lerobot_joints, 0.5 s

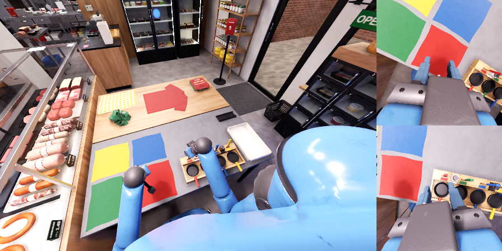R joints -6 -9 135 3 -100 -11, 432 -166 273, 43 9 -90, 31 -95 5, 43. L joints -26 -10 133 -15 -103 38, 405 122 257, 40 9 -91, 30 -95 4, 43. Torso joints 816. Base. Camera 102 -28 938, 60 -23 -77, -36 -93 0
{"right_j1.pos": -6.4, "right_j2.pos": -8.9, "right_j3.pos": 135.0, "right_j4.pos": 2.6, "right_j5.pos": -100.4, "right_j6.pos": -11.1, "right_grip.pos": 46, "left_j1.pos": -25.7, "left_j2.pos": -9.7, "left_j3.pos": 133.0, "left_j4.pos": -15.2, "left_j5.pos": -103.2, "left_j6.pos": 37.7, "left_grip.pos": 46, "t1.pos": 816.3, "forward.pos": 0.0, "left.pos": 0.0, "turn_left.pos": 0.0}

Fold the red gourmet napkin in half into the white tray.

{"right_j1.pos": -16.2, "right_j2.pos": -3.8, "right_j3.pos": 125.3, "right_j4.pos": 4.6, "right_j5.pos": -104.9, "right_j6.pos": -17.6, "right_grip.pos": 46, "left_j1.pos": -15.2, "left_j2.pos": -5.5, "left_j3.pos": 122.9, "left_j4.pos": -12.1, "left_j5.pos": -105.9, "left_j6.pos": 46.2, "left_grip.pos": 46, "t1.pos": 816.3, "forward.pos": -0.1, "left.pos": 0.1, "turn_left.pos": 0.0}
